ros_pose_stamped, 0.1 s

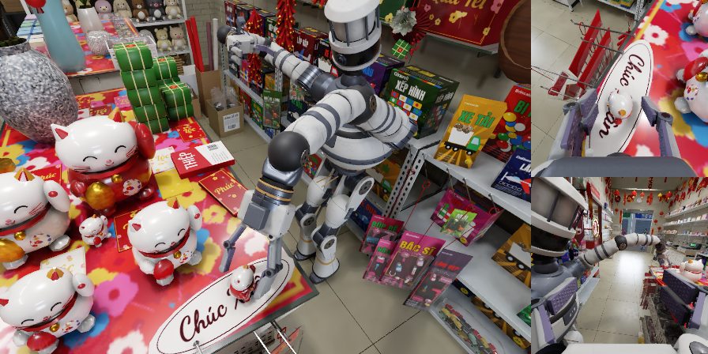R 291 -159 215, -9 99 -7, 99 9 6, 120. L 626 436 51, 52 30 -80, 49 -87 0, 70. Camera 722 682 504, -37 -67 -65, -88 47 1
right_pose: {position: {x: 0.2913, y: -0.1590, z: 0.2153}, orientation: {x: -0.478, y: -0.553, z: -0.475, w: 0.489}}
right_gripper: {position: 0.1200}
left_pose: {position: {x: 0.6257, y: 0.4363, z: 0.0514}, orientation: {x: -0.918, y: -0.241, z: -0.305, w: 0.081}}
left_gripper: {position: 0.0701}

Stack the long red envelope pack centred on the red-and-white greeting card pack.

left_pose: {position: {x: 0.6230, y: 0.4345, z: 0.0564}, orientation: {x: -0.918, y: -0.241, z: -0.305, w: 0.081}}
